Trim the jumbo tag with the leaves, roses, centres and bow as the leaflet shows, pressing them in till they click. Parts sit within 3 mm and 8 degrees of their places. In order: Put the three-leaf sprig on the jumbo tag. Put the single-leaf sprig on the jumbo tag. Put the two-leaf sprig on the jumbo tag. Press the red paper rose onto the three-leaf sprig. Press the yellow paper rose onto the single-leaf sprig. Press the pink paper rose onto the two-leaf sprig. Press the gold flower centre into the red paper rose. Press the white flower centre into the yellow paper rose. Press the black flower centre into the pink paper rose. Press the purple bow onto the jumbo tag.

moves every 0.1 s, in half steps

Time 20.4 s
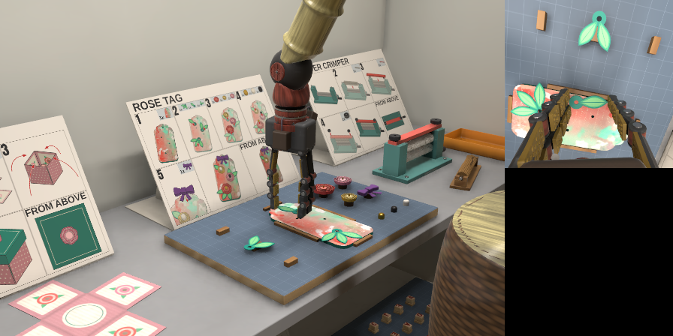C520 R516624543499600500411499545057e561470498

R504506545502418501500
R504518538502440501500
R503530528502466501500
R504534517500486500500
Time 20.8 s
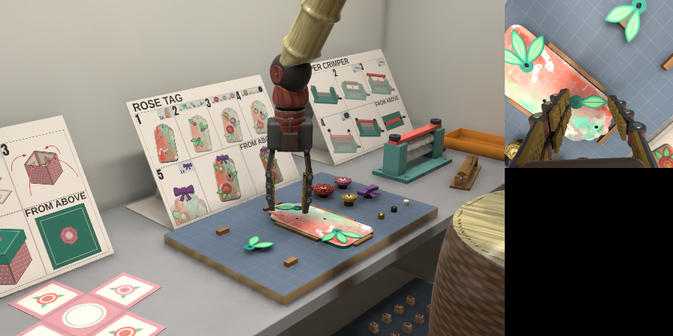C520 R517629551499600500400499503057e560475504

R503528507
R502514501
R502502497502500501500
hold
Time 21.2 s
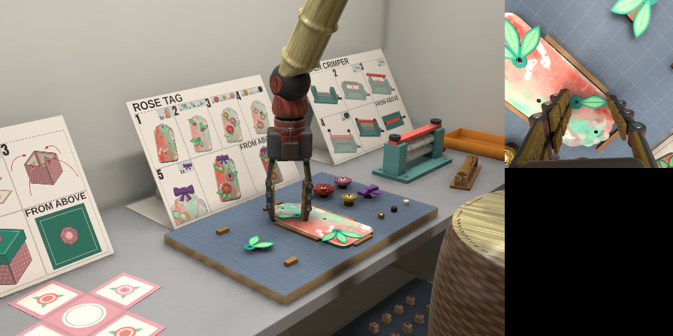C520 R517633552499600500400499501057e559478506

hold
R502500501500498500500
R502502501500494500500
R502502501
